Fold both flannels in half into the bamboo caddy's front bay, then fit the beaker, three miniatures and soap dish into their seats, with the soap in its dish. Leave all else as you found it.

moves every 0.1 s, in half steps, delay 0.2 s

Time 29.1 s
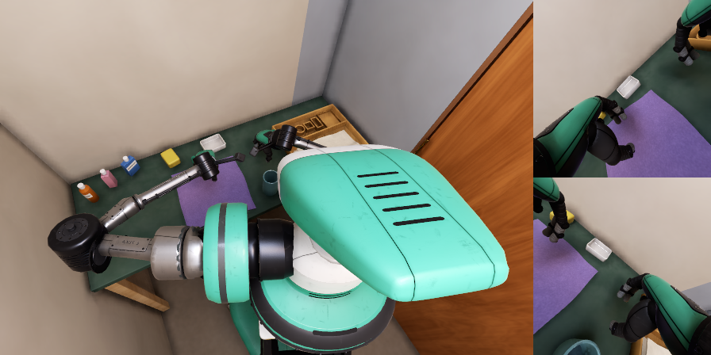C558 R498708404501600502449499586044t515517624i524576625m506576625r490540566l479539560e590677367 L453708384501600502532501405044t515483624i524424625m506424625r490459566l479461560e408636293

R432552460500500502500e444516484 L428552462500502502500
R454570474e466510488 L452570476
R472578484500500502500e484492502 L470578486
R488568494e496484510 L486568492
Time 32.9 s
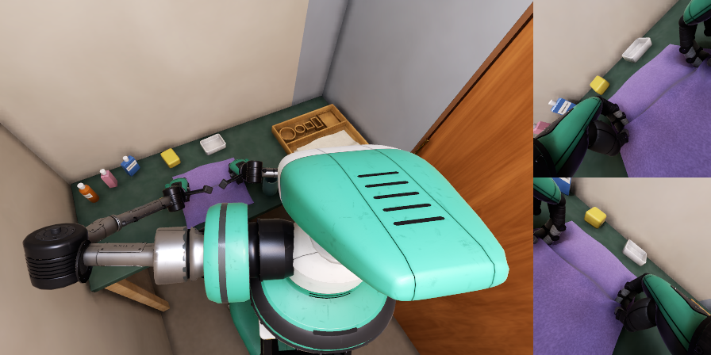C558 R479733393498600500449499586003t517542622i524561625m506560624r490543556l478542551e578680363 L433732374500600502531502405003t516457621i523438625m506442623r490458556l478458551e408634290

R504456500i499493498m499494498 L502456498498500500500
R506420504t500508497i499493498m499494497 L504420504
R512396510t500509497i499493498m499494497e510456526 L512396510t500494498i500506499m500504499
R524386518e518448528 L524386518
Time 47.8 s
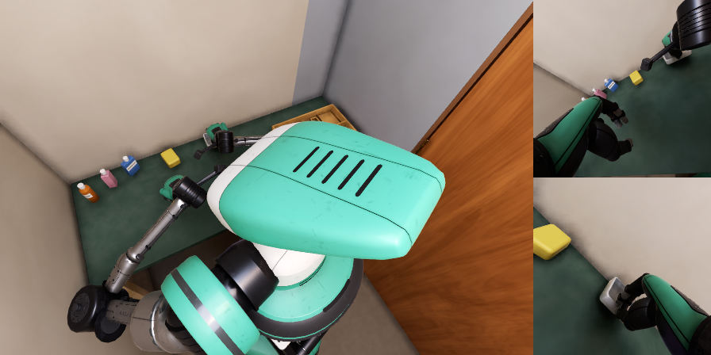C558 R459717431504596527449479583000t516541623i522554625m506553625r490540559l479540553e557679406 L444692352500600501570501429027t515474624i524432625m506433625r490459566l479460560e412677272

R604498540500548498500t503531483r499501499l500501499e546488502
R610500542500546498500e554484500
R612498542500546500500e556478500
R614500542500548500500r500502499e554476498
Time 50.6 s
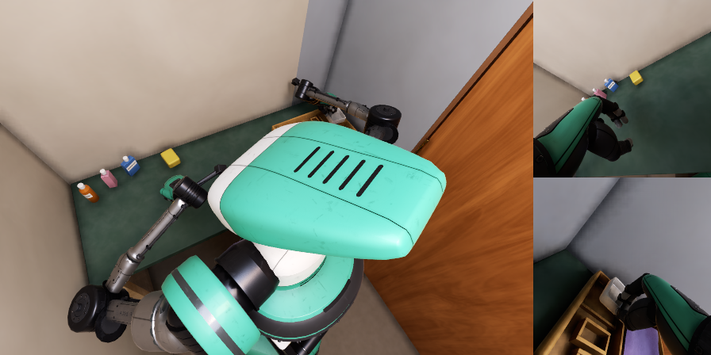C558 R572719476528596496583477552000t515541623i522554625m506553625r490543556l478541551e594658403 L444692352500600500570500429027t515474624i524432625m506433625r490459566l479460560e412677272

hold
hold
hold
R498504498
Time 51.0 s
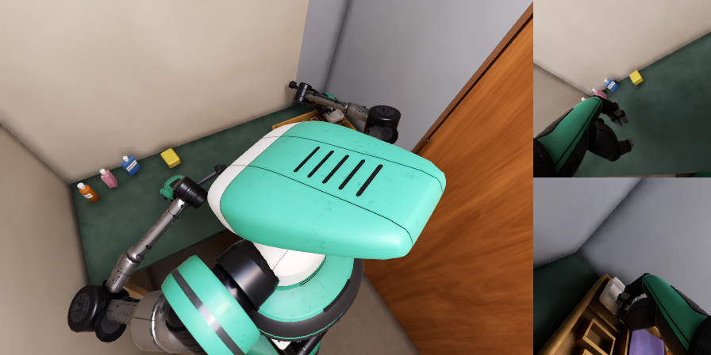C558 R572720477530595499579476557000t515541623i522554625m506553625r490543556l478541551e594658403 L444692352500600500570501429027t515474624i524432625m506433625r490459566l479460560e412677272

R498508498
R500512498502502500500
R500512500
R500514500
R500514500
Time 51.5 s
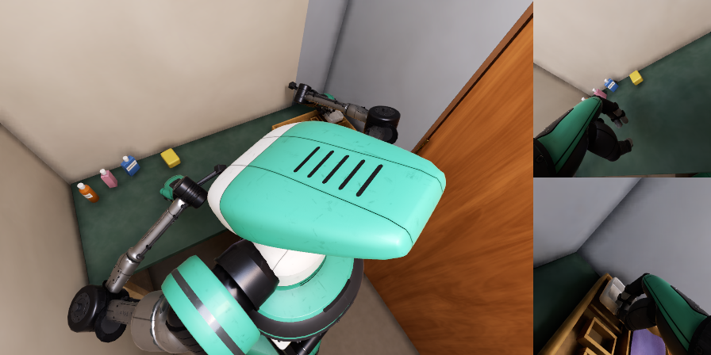C558 R572721477530595500579476556000t515541623i522554625m506553625r490543556l478541551e593659403 L444692352500600500570500429027t515474624i524432625m506433625r490459566l479460560e412677272

R500514498
R500512498
R500512500t501530484m499482489
R500512500
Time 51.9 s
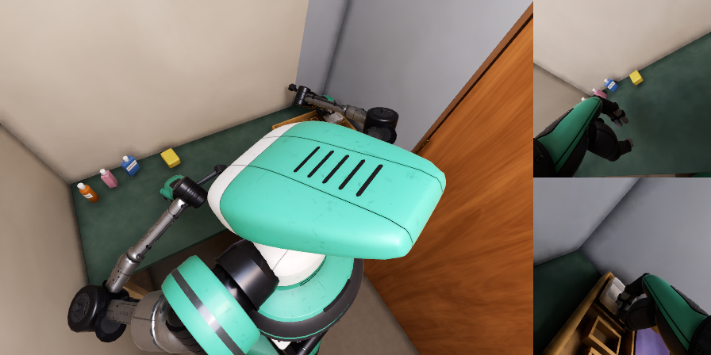C558 R571724477530595500579476556000t515541623i522554625m506553625r490543556l478541551e593660403 L444692352500600500570500429027t515474624i524432625m506433625r490459566l479460560e412677272

R500512500
R500514500
R500514500
R500512500
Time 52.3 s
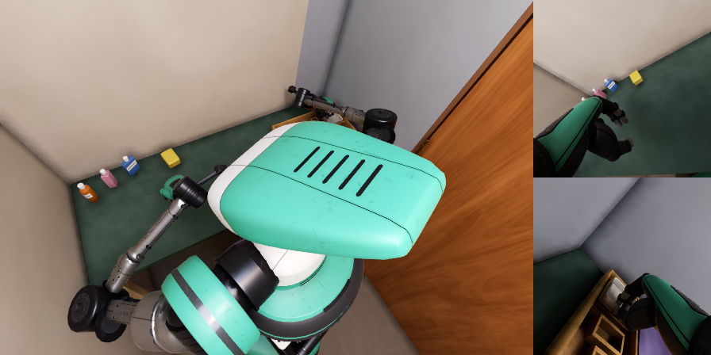C558 R572726477530595500579476556000t515541623i522554625m505553625r490543556l478541551e592662402 L444692352500600500570500429027t515474624i524432625m506433625r490459566l479460560e412677272

R500510500
hold
R500506498
hold
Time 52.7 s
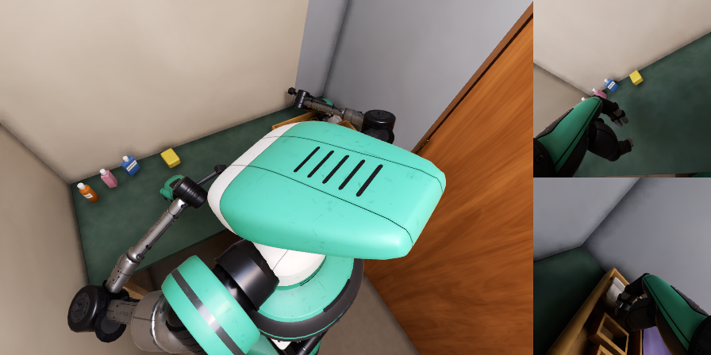C558 R571728477530595500579475556000t514541623i522554625m505553625r490543556l478541551e592662402 L444692351500600501570501429027t515474624i524432625m506433625r490459566l479460560e412677272

Rt500529485
R500502500
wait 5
R500504500t500517493i499489495m500490494
Rt500502500i500499500m500499500
R500506500t500499500i500501500m500501500
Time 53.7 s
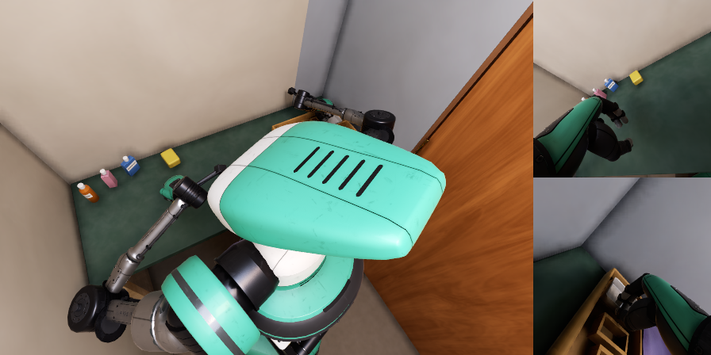C558 R571728477530595500579476556000t514541623i522554625m505553625r490543556l478541551e592662402 L444692352500600500570501429027t515474624i524432625m506433625r490459566l479460560e412677272

Rt500498500i499501500m500501500
Rt500498499i499501499m500501499
Rt500497500i500502499m500501499
Rt500491501i501507500m500508499r500499502l500499502
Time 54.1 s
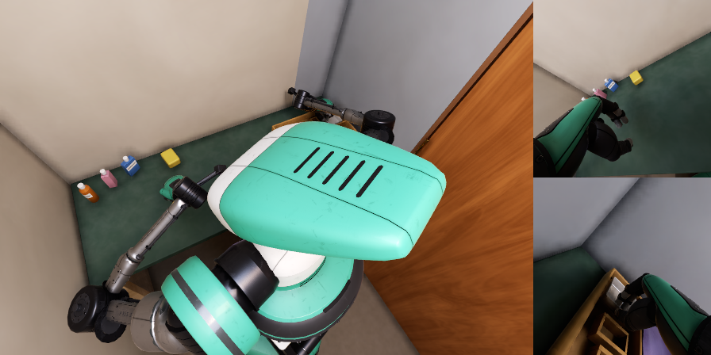C558 R572728477530595500579475556001t514540623i522557626m505556626r490543556l478541551e592662402 L444692351500600501570501429027t515474624i524432625m506433625r490459566l479460560e412677272

Rt501488502i502508500m501509500r500498506l500499503
Rt501487502i501505500m501506500r500499505
R500500500t501493501i501501500r500499503l501499505
R496488498r500500502
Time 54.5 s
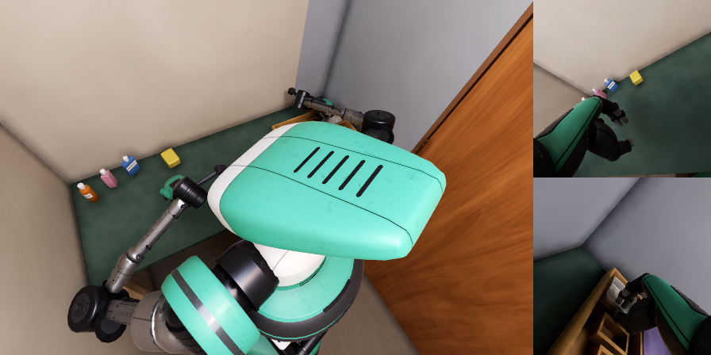C558 R572728477530595500579475556015t514534623i523563625m506563625r490541560l478540554e592662402 L444692351500600500570501429027t515474624i524432625m506433625r490459566l479460560e412677272

R490470496t501490501i501503500m500503500r500500502l501499504
R472452490498492500500t501484501i500509500m500509500r500500502l500500502
R452446482498482500500t500483500i500514500m500514500r500500502l500500502
R430462474496460500500t500485500i500517500m500516500r500500502
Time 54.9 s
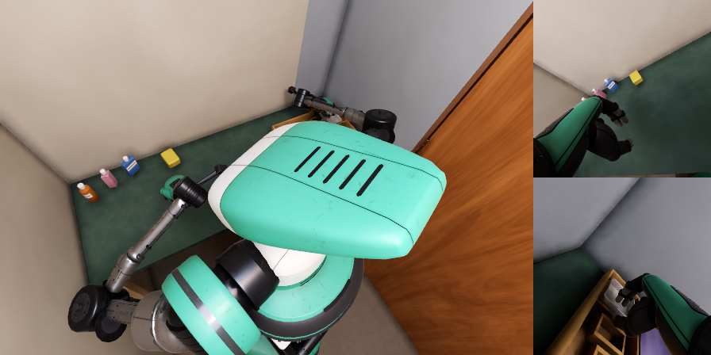C558 R570724477530595500579476556024t515526624i524565625m506566625r490541563l479539558e593660403 L444692352500600500570500429027t515474624i524432625m506433625r490459566l479460560e412677272

R412484466494442500500t499486500i500517500m500517500r500500502
R396498460494434500500t500491500
R388500458494432500500r500499501
R384502456492432500500i500502500
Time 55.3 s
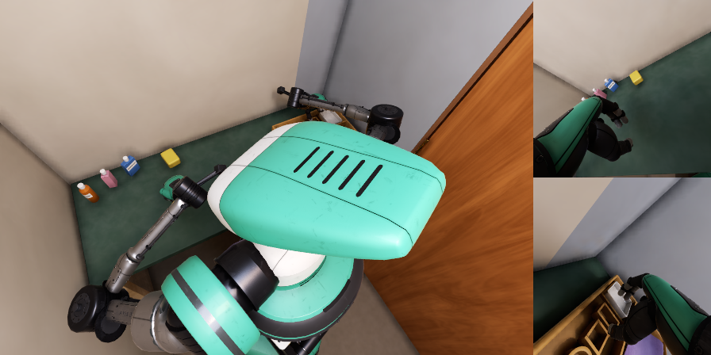C558 R554717471529595507557477579063t515507624i524586625m506585625r490541565l479539560e596655402 L444692351500600500570500429027t515474624i524432625m506433625r490459566l479460560e412677272

R384502454492434500500
R384502456494434500500
R384502456494432502500
R384500456494432502500
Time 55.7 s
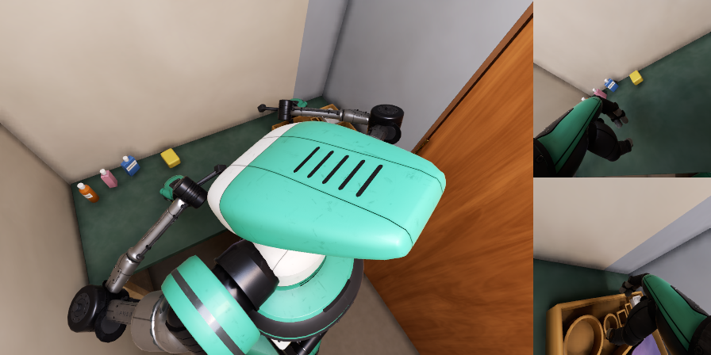C558 R530716461525596515512481597070t515504624i524589625m506589625r490540566l479539560e594658402 L444692352500600500570500429027t515474624i524432625m506433625r490459566l479460560e412677272

R384500458494434502500
R384502458494434500500e474520510
R384502458492432500500e468520512
R384500458494432500500
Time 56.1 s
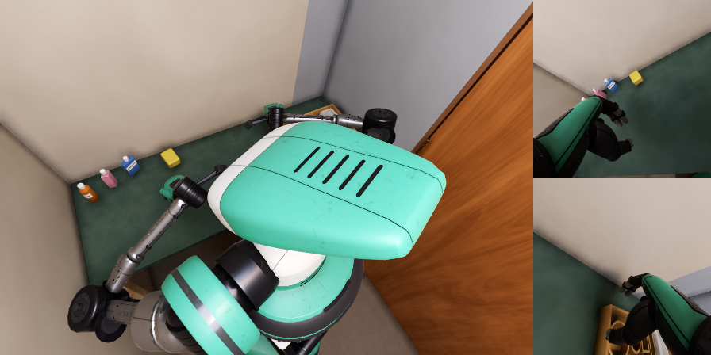C558 R506716452516596521465485593070t515504624i524589625m506589625r490540566l479539560e590663403 L444692351500600500570501429027t515474624i524432625m506433625r490459566l479460560e412677272

R384502456496432498500
R384500456500434498500
R384500458500434496500
R384502458500432496500
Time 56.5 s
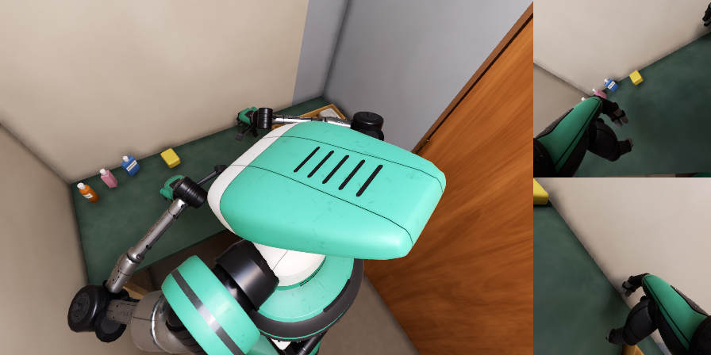C558 R481716442507597524425489565070t515504624i524589625m506589625r490540566l479539560e580670406 L444692352500600500570501429027t515474624i524432625m506433625r490459566l479460560e412677272

R382500458500432496500
R382500458500432496500
R384500458498432496500
R384500458498432496500
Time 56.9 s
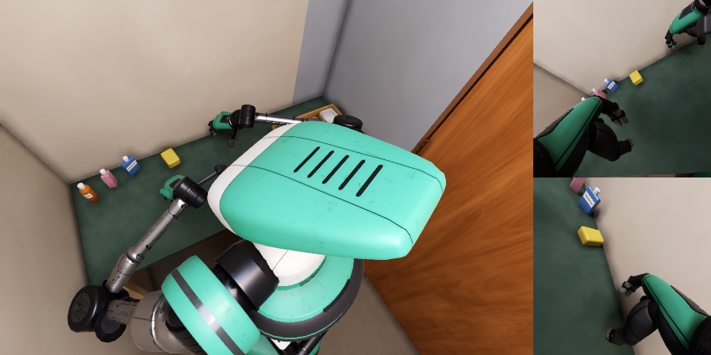C558 R457715433499597526403493523070t515504624i524589625m506589625r490540566l479539560e563674408 L444692352500600500570501429027t515474624i524432625m506433625r490459566l479460560e412677272

R382500458500434496500
R382500458500434496500
R386502458500434496500
R398504462500438496500
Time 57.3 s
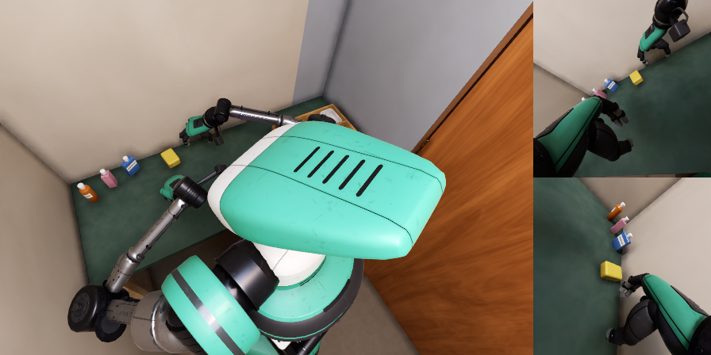C558 R433715424491597523403497475070t515504624i524589625m506589625r490540566l479539560e538674407 L444692352500600500570501429027t515474624i524432625m506433625r490459566l479460560e412677272

R416510468500446496500
R446520478500468500500
R476528488500488502500
R496524498
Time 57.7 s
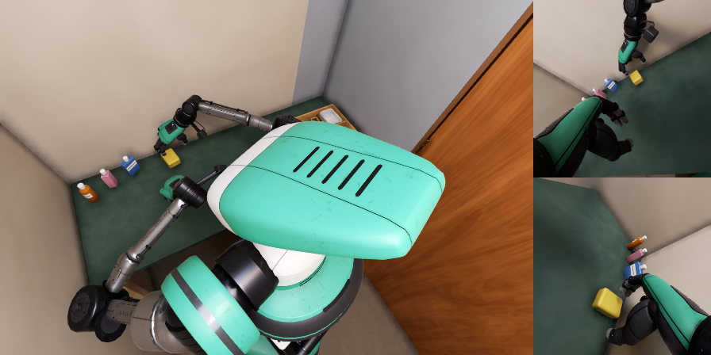C558 R412716417486597518422500438070t515504624i524589625m506589625r490540566l479539560e514669398 L444692352500600500570501429027t515474624i524432625m506433625r490459566l479460560e412677272

R500510500
hold
hold
R496516504
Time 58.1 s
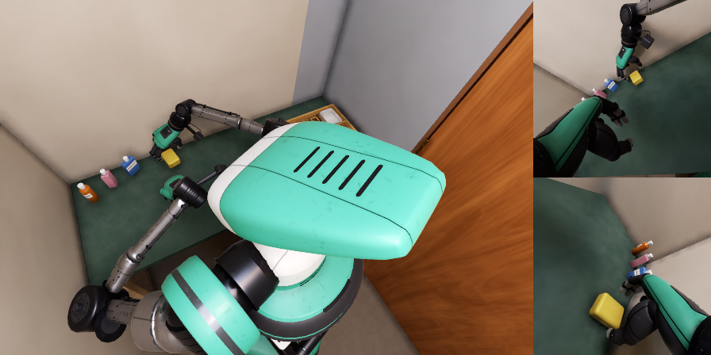C558 R411719416485597518423500436070t515504624i524589625m506589625r490540566l479539560e513670397 L444692352500600500570501429027t515474624i524432625m506433625r490459566l479460560e412677272

R494532506t500504500i500496500m500497500
R496540504t500506500i500494500m500495500
R498536500m500495500
R500524500t500505500i500494500m500495500
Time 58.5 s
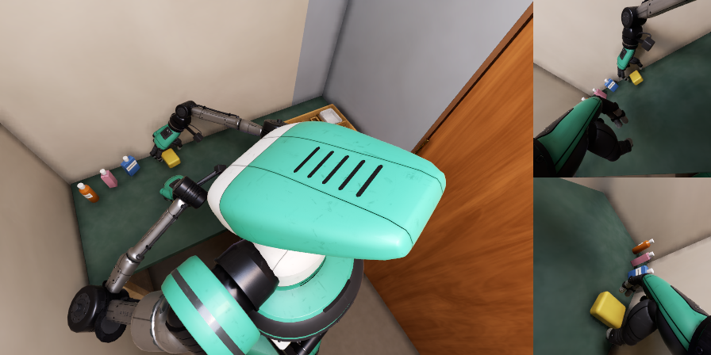C558 R410723417485597518423500436066t515506624i524587625m506588625r490540566l479539560e511670395 L444692351500600500570501429027t515474624i524432625m506433625r490459566l479460560e412677272

Rt500505500i500495500m500495500
Ri500495500m500495500
Rt500504500i500501500m500495500
Rt500504500i500502500m500495500
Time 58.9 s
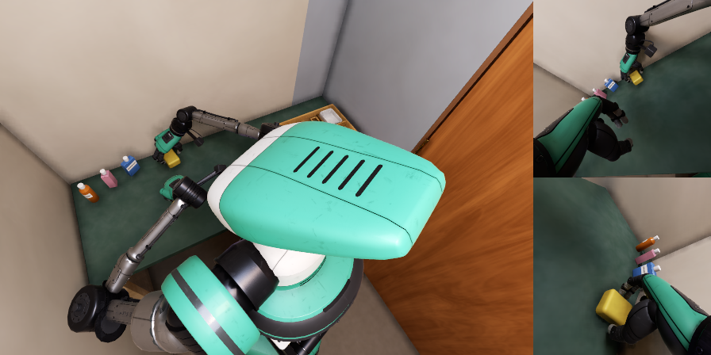C558 R410727417484597518423500436054t515512624i524581625m506581625r490540566l479539560e510671394 L444692351500600500570500429027t515474624i524432625m506433625r490459566l479460560e412677272

Rt500504500m501500500
Rt500503500i500497500m500498500
Rt500509499i500493500m500495499r500500498l500500498
R500498500t501515498i499490499m499491498r500500497
R502486500t501516497m500490497l501500497
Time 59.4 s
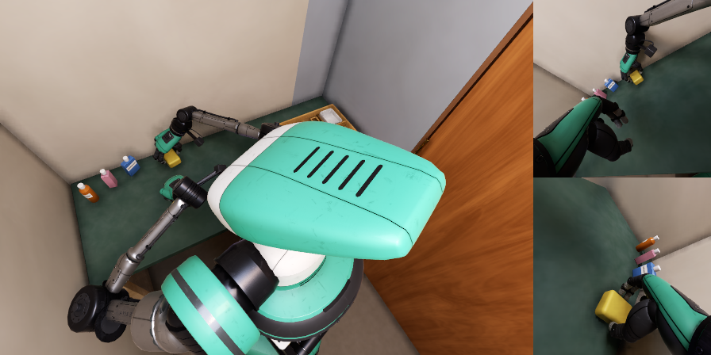C558 R410727417485597518423500436050t515515624i524580625m506580625r490540566l479539560e510671394 L444692352500600500570501429027t515474624i524432625m506433625r490459566l479460560e412677272

R506470502500502500500t501518497i499491499m500490498r500500497
R524458504500512500500r500500497l501501498e550498538
R550456506502526500500l501500498e586506554
R584470508502542500500r500500497l500500498
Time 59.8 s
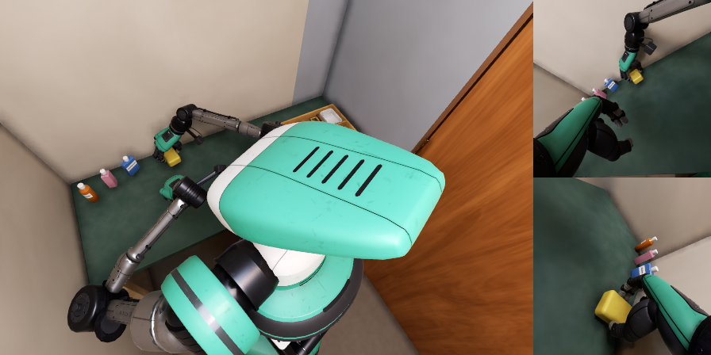C558 R411723417485597518422500437047t516516624i523578625m506578625r490540562l479539557e515671398 L444692352500600500570500429027t515474624i524432625m506433625r490459566l479460560e412677272

R606482510500554500500
R616490508498560500500r500501497l500500498
R614492506498560500500
R614492508500560500500r500501498l500501498
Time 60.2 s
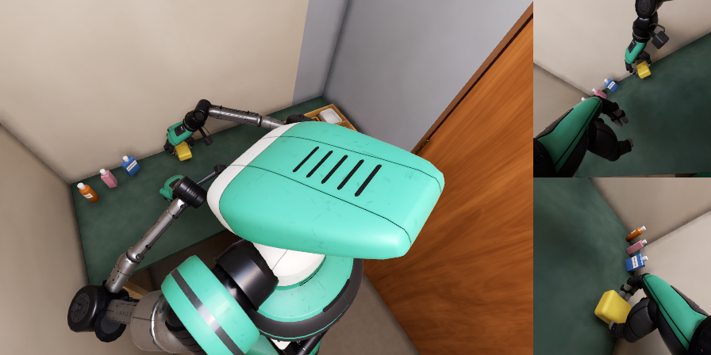C558 R430717419492597523406500465047t516516624i523578625m506578625r490540559l479540554e542674408 L444692352500600500570500429027t515474624i524432625m506433625r490459566l479460560e412677272

R614492510500560500500
R616492512500560498500
R616492512500560498500t500518497r499501499l500501499
R616492516500560498500
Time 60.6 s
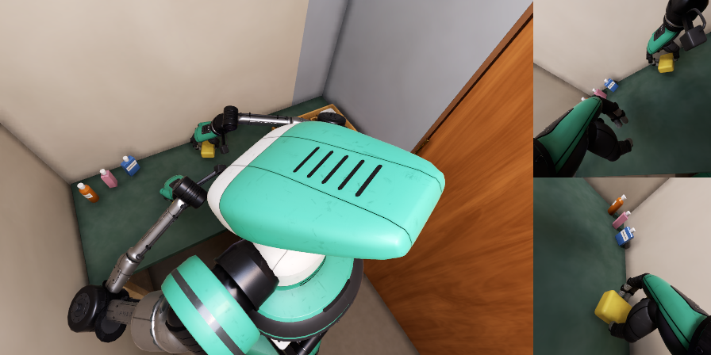C558 R455715421501597524400499508047t516516624i523578625m506578625r490541557l478541552e565672409 L444692352500600501570500429027t515474624i524432625m506433625r490459566l479460560e412677272

R616492520500560498500
R614492524500562498500r500502499
R614492528500564498500
R612492534500564498500
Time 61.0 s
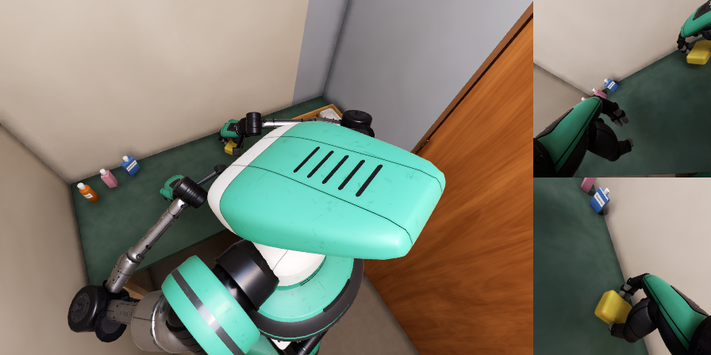C558 R479713425511597521413499549047t515516624i523578625m506578625r490542556l478541551e582665407 L444692352500600500570500429027t515474624i524432625m506433625r490459566l479460560e412677272

R612492540500564498500
R612492544500564498500
R610490548500564498500
R608492552498566498500
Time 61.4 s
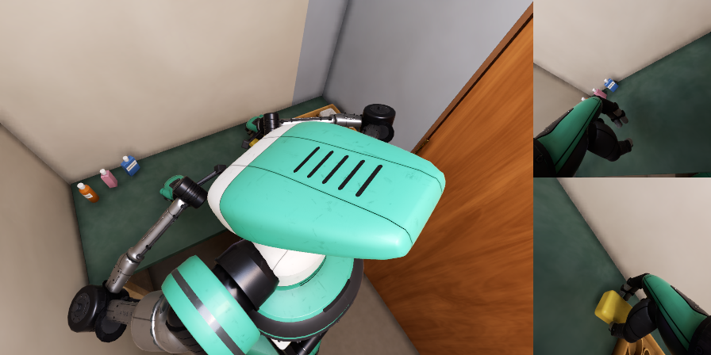C558 R503712432519597514444499583047t515516624i523578625m506578625r490543556l478542551e594654403 L444692352500600500570500429027t515474624i524432625m506433625r490459566l479460560e412677272

R608490558500566498500
R606492562500566498500
R604492566500564500500
R602492568500564500500
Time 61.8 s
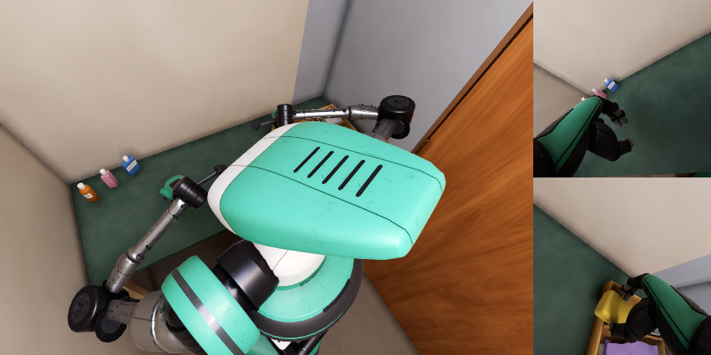C558 R526709442524597503487500599047t515516624i523578625m506578625r490543556l478542551e601643400 L444692352500600500570500429027t515474624i524432625m506433625r490459566l479460560e412677272

R600490570500564498500
R598490570500564498500
R598492572500564498500
R598492572500564500500
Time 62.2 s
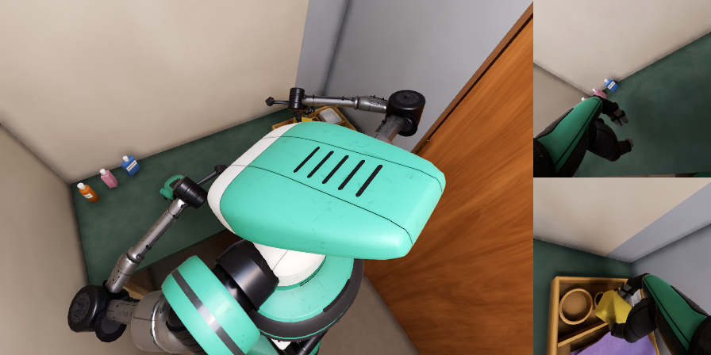C558 R547708457522597492534500594047t515516624i523578625m506578625r490543556l478542551e602640399 L444692352500600501570501429027t515474624i524432625m506433625r490459566l479460560e412677272

R596494570500564500500
R590496562500566498500
R576504554500562498500e460544526
R560526542500544498500
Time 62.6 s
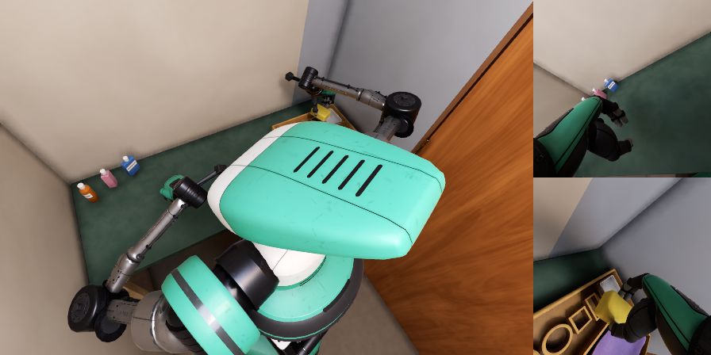C558 R567706472516597482573501569047t515516624i523578625m506578625r490543556l478542551e598647402 L444692352500600501570501429027t515474624i524432625m506433625r490459566l479460560e412677272

R546544532500520498500
R528552518500506498500
R510544508
R500528500t502518497i500492499
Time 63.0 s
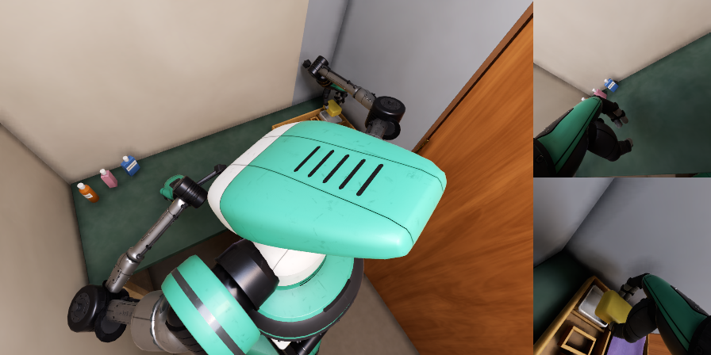C558 R579711480511597478588501547047t515516624i523578625m506578625r490543556l478542551e592653405 L444692352500600501570501429027t515474624i524432625m506433625r490459566l479460560e412677272

hold
hold
hold
R500502502
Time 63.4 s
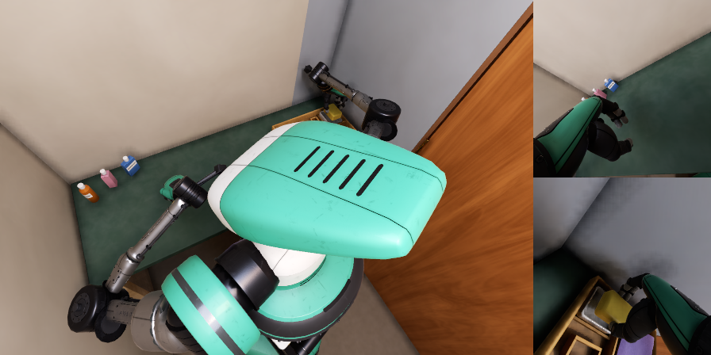C558 R579716480511597478588500547047t516516624i524578625m507578625r490543556l478542551e592654405 L444692352500600500570500429027t515474624i524432625m506433625r490459566l479460560e412677272

R500504504500498502500
R498508506502496504500
R500510506502496502500
R500512504
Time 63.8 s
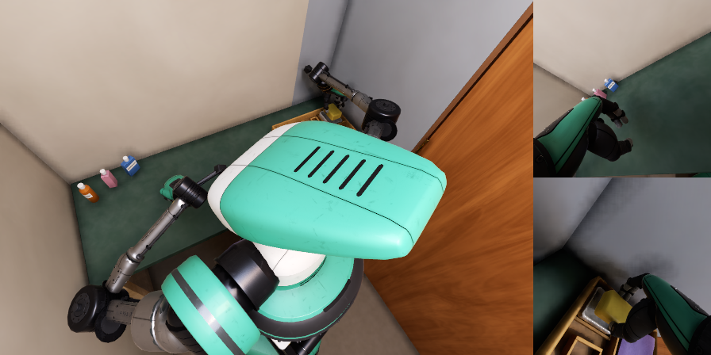C558 R579716481510597479588501548047t516516624i524578625m507578625r490543556l478542551e592654405 L444692352500600500570500429027t515474624i524432625m506433625r490459566l479460560e412677272

R500512502
R500512500
R500512500
R500514498
